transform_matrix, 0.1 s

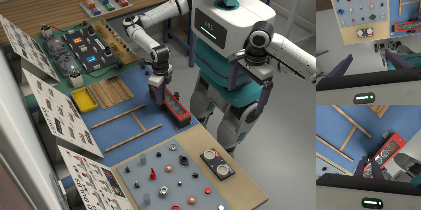R 370 -15 905, 0 -1 -100, -87 -50 0, 24. L 241 339 1142, 0 0 -100, 0 -100 0, 128. Base. Camera 876 857 1908, -34 -61 -72, -86 51 -2
right matrix: 0.497 -0.868 -0.002 0.370 -0.868 -0.497 -0.006 -0.015 0.004 0.004 -1.000 0.905; gripper: 0.024
left matrix: 1.000 0.000 0.001 0.241 0.000 -1.000 -0.001 0.339 0.001 0.001 -1.000 1.142; gripper: 0.128
base: 0.000 0.000 0.000

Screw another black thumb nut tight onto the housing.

right gripper: 0.039
